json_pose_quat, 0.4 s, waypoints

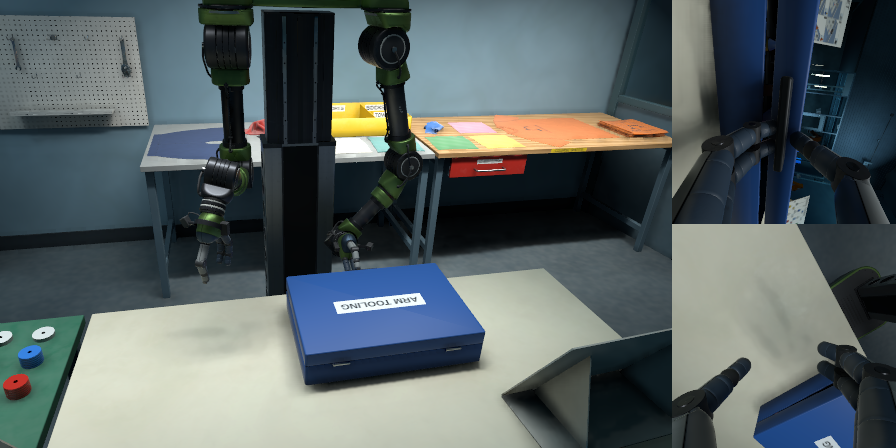R 435 -295 203, 0 0 -100, -87 49 0, 72, tips 0 -45 145, 12 44 146, -12 44 147. L 332 104 89, 98 0 -17, 17 0 98, 12, tips 0 15 145, 12 -14 147, -12 -14 147. Base. Camera 1543 -258 864, -87 21 -44, 22 97 3
{"right": {"position": [0.435, -0.295, 0.203], "rotation": [0.000, 0.505, -0.863, -0.001], "gripper": 0.072, "thumb": [0.000, -0.045, 0.145], "index": [0.012, 0.044, 0.146], "middle": [-0.012, 0.044, 0.147]}, "left": {"position": [0.332, 0.104, 0.089], "rotation": [0.454, 0.541, 0.543, 0.455], "gripper": 0.012, "thumb": [0.000, 0.015, 0.145], "index": [0.012, -0.014, 0.147], "middle": [-0.012, -0.014, 0.147]}, "base": [0.000, 0.000, 0.000]}

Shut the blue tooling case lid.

{"right": {"position": [0.436, -0.295, 0.203]}, "left": {"position": [0.331, 0.104, 0.080], "rotation": [0.461, 0.535, 0.539, 0.459], "gripper": 0.011, "thumb": [0.000, 0.016, 0.145], "index": [0.012, -0.012, 0.146], "middle": [-0.012, -0.013, 0.146]}}
